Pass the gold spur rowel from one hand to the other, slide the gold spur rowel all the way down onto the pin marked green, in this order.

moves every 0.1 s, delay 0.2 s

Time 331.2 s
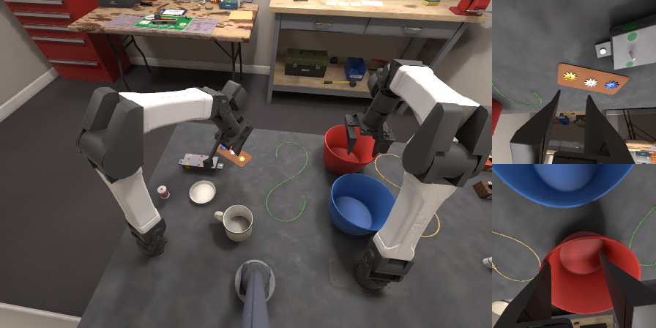C553 R593633358499600498401500514075 L491644371527591532423500564041

hold
hold
L501510501
L503519504499501502500
L505527506
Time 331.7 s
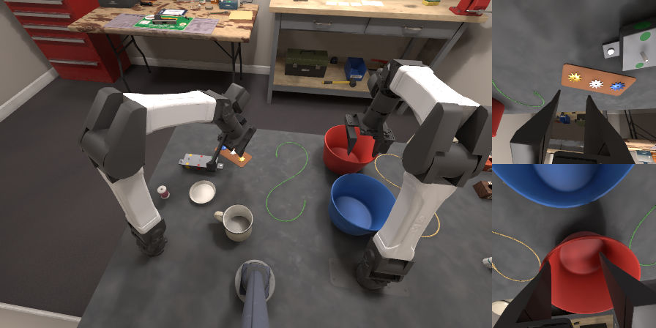C553 R593633358499600498401500514075 L492645371527590533423500564041

L506531508499501502500
L506528507
L505522507500500501500
L503514504
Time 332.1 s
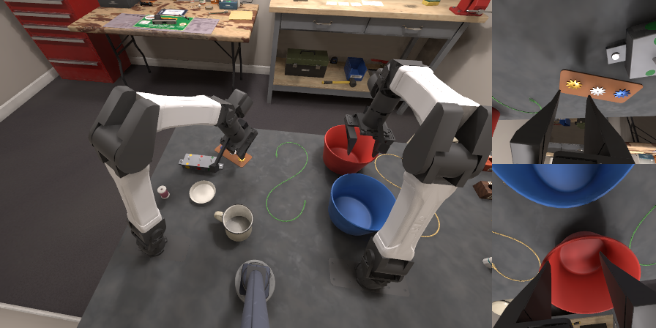C553 R593633358499600498401500514075 L494652373526591531424500565041

hold
L500505500
hold
L500504498499500501496
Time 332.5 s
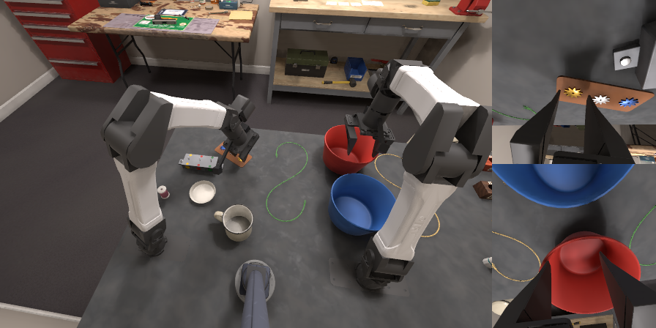C553 R593633358499600498401500514075 L495657375526591532424499565041

L501503500500500501500
L502503502
L504502502501500501500
L504501502
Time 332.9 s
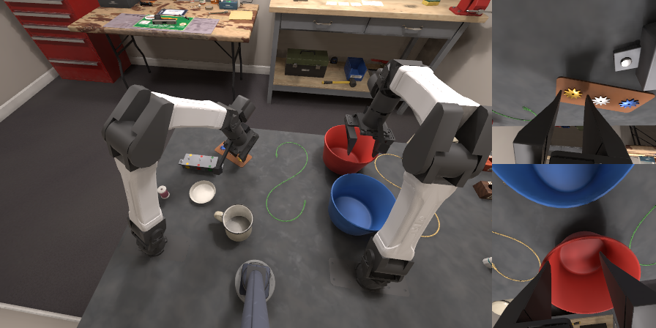C553 R593633358499600498401500514075 L495658375526591532424499565037

L503503501
L500506500500500500500
L500507499
L500507498500500501496
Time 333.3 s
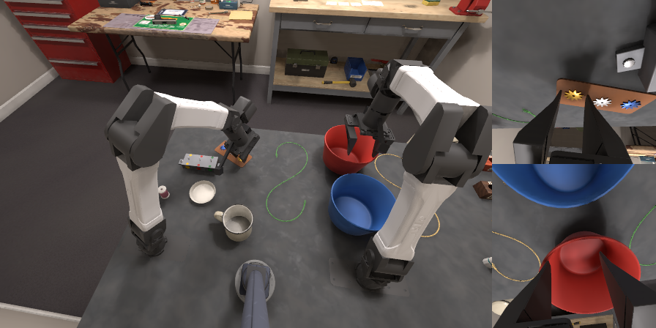C553 R593633358499600498401500514075 L496659375525592532424498565037

hold
L499507499499500501496
hold
L500507498499500501496
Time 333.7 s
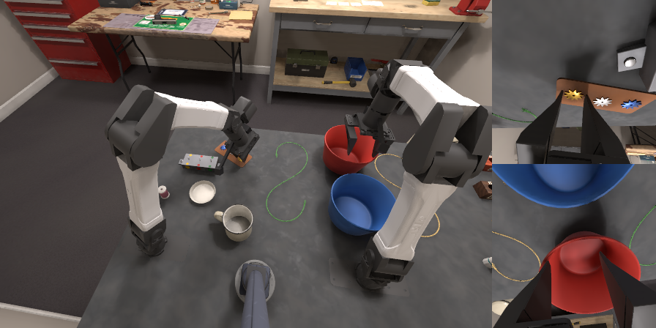C553 R593633358499600498401500514075 L496659375525591532424498565029

hold
L498507499499499501496
hold
L499507497499500501496
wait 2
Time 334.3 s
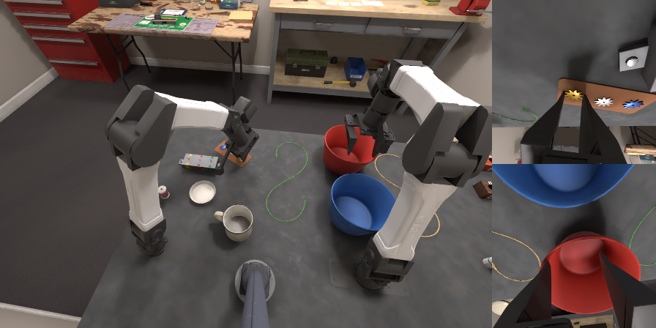C553 R593633358499600498401500514075 L496659375525591533424498564027

hold
R501496504504500499467 L497495496
R501491508509500499500 L498481496499500501500
R502484513514501499500 L500464498502498496500
R499479517518501499500 L506449502507497490500
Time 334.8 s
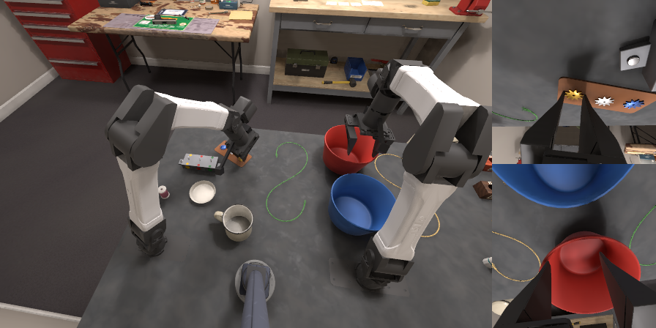C553 R593633358499600498401500514066 L496658375525591533424498565027

R495477522520502501500 L512447504511497484500
R491477526521504504500 L515453506512497481500
R484481529519505509500 L514463506512497480500
R477484531517505513500 L512471504511497480500
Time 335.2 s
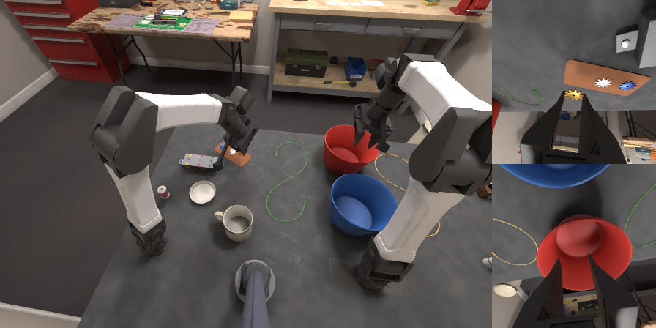C553 R593627364500598517401498515042 L497646375532587537422501562027

R470489530514505516500 L511473504511498480500
R466491530512505519500 L512473505511498480500
R465491529509505520500 L513471506512499479500
R465490527507504521500 L513471506512499479500
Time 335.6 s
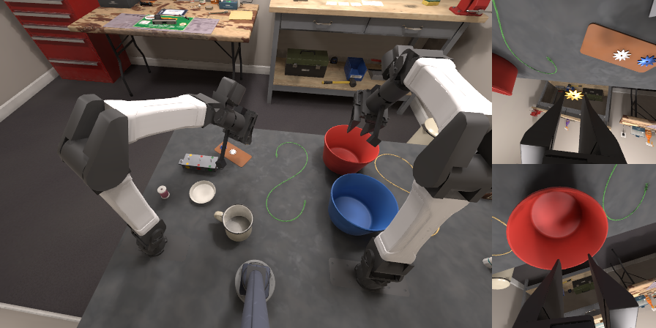C553 R586622374490592537404482519042 L502634377549571550422511561027

R464491526505503522500 L512470505512500479500
R464490524505502523500 L512470505512501480500
R465488523504501523500 L512470504512501480500
R465485521504501523500 L512470504513502480500
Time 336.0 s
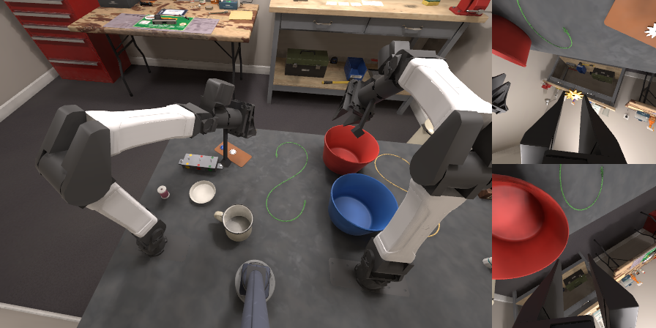C553 R574618383470583547412457521042 L506625379563550559425522562027

R466483519503500523500 L512470504513503480500
R467481517502499523500 L511469504513503480500
R468481514501498523500 L512468504513504480500
R468480512500496522500 L512467504513504480500
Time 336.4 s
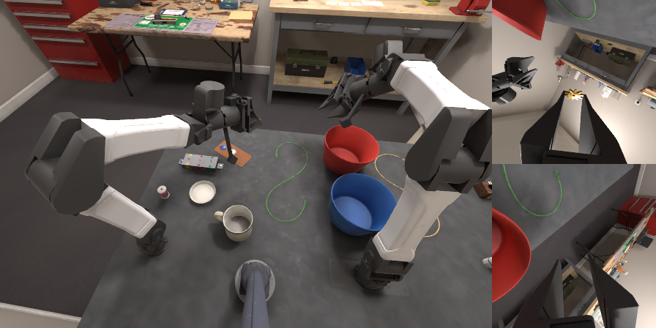C553 R562614390450570551427434520042 L511615381573525563432529568027

R470479510499495522500 L512469504514505481500
R471478507498494522500 L512472503514506482500
R473478504497493522500 L511474503513506483500
R475478502496492521500 L511474503513506484500
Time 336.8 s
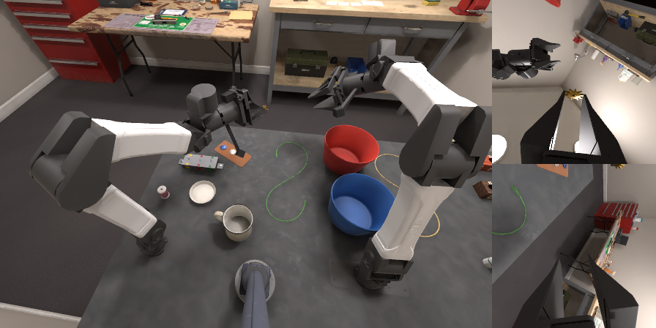C553 R552607394432554549447417517042 L515604382579497561443532575027

R477478499496491521500 L509476502512506486500
R479478497495490520500 L508479502511505488500
R481479494495489519500 L507481502509504491500
R483481492495488517500 L505484502508503493500
